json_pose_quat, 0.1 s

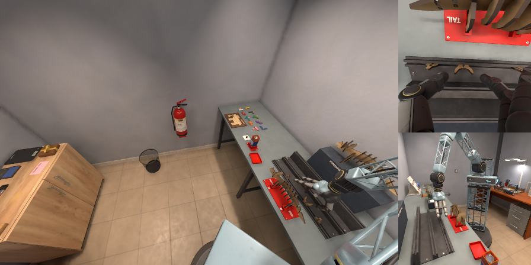R 644 -185 96, 3 2 -100, 69 72 4, 71, tips 0 -49 176, 30 123 158, 0 46 178, -30 125 157. Base. Camera 8 248 979, 59 39 -71, 55 -83 0
{"arm": {"position": [0.644, -0.185, 0.096], "rotation": [0.013, 0.373, 0.928, 0.015], "gripper": 0.071, "thumb": [0.000, -0.049, 0.176], "index": [0.030, 0.123, 0.158], "middle": [0.000, 0.046, 0.178], "ring": [-0.030, 0.125, 0.157]}, "base": [0.000, 0.000, 0.000]}

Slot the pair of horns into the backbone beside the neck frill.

{"arm": {"position": [0.644, -0.184, 0.079], "rotation": [0.009, 0.373, 0.927, 0.018], "gripper": 0.062, "thumb": [0.000, -0.044, 0.176], "index": [0.030, 0.125, 0.157], "middle": [0.000, 0.041, 0.178]}}
